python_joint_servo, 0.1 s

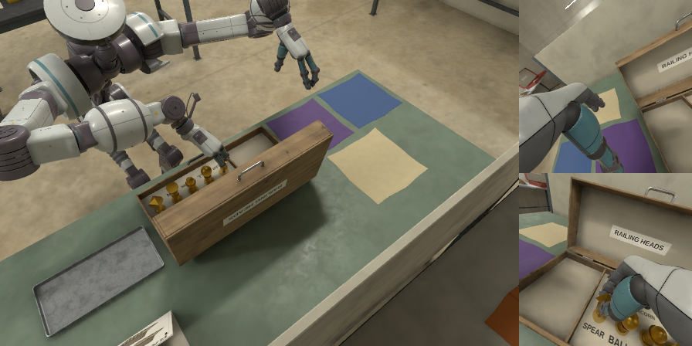R joints -30 146 70 124 62 -64 113, 684 49 104, 2 31 -95, 99 -11 -1, 6, tips 20 45 154, 30 72 155, 5 71 154. L joints 120 60 -47 104 71 -98 35, 752 369 308, 0 0 -100, -100 0 0, 119, tips 22 14 152, 30 -130 154, 6 -130 154. Torso joints 275. Base. Camera 1358 -429 1056, -43 43 -79, 74 67 -4
right.servo_j([-0.521, 2.554, 1.228, 2.157, 1.084, -1.125, 1.964])
right.gripper.move(0.006)
right.move_thumb(0.020, 0.045, 0.154)
right.move_index(0.030, 0.072, 0.155)
right.move_middle(0.005, 0.071, 0.154)
left.servo_j([2.103, 1.045, -0.825, 1.811, 1.246, -1.716, 0.607])
left.gripper.move(0.119)
left.move_thumb(0.022, 0.014, 0.152)
left.move_index(0.030, -0.130, 0.154)
left.move_middle(0.006, -0.130, 0.154)
torso.move(0.275)
base.move(0.000, 0.000, 0.000)

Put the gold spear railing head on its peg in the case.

right.servo_j([-0.523, 2.546, 1.231, 2.151, 1.110, -1.112, 1.950])
right.gripper.move(0.000)
right.move_thumb(0.023, 0.059, 0.149)
right.move_index(0.029, 0.061, 0.151)
right.move_middle(0.006, 0.068, 0.153)
